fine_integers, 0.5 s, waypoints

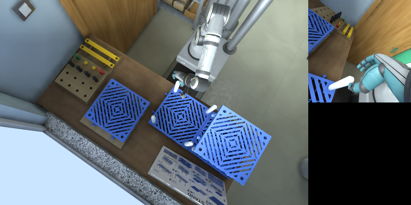R 369 14 234, 1 0 -100, -35 -94 0, 44, tips 13 11 104, 17 68 105, 4 68 105. Base. Camera 732 107 1264, -18 -13 -98, -56 83 -1
36880,1434,23353,-30891,5563,-85,4412,1269,1149,10404,1742,6793,10504,350,6848,10542,0,0,0

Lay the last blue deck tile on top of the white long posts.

37176,825,23832,-30904,5570,-48,4411,1286,1171,10393,1740,6664,10551,353,6702,10540,13,-40,0
